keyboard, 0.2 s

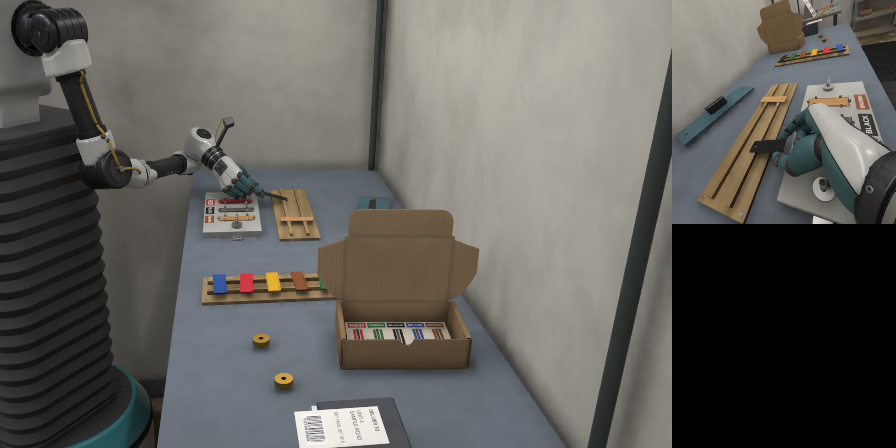R -187 612 1753, 78 62 9, 13 -2 -99, 11, tips 15 28 124, 15 66 125, 6 43 68, -10 41 61, -21 40 55. Base. Camera 652, 1 37 93, 100 -3 0

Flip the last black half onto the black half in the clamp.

> a5 r22 s1 x11
